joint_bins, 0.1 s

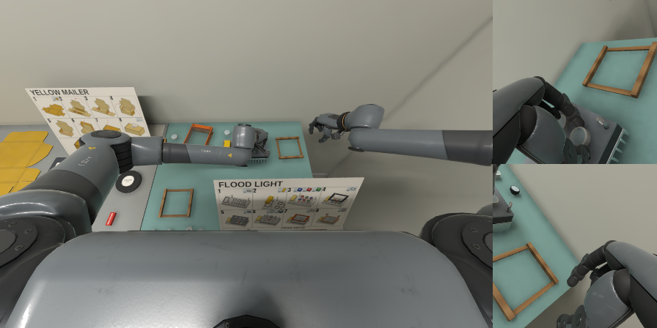R joints 61 86 -98 112 40 -18 51, 552 -303 127, 1 -1 -100, 91 41 0, 22, tips 17 20 123, 26 73 125, 6 44 75, -13 40 66. L joints 55 34 -88 98 20 -51 71, 526 -58 68, 0 0 -100, -87 49 0, 11, tips 17 -26 123, 25 -64 125, 6 -44 66, -13 -42 59. Torso joints 751. Base. Head 0 62. Camera 114 0 687, 47 0 -88, 0 -100 0

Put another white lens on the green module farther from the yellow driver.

128 128 128 128 128 128 128 59 128 128 128 128 128 128 128 128 128 128 128 128 128 128 128 128 128 128 128 0 128 131 129 128 125 129 128 128 128 128 128 128 128 128 128 128 128 128
